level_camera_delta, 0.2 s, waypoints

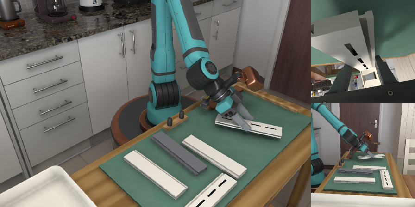R 303 579 765, 69 66 -29, 39 0 92, 48. Camera 1377, 0 55 84, 100 1 0

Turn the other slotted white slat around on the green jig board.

R495500494500477500494
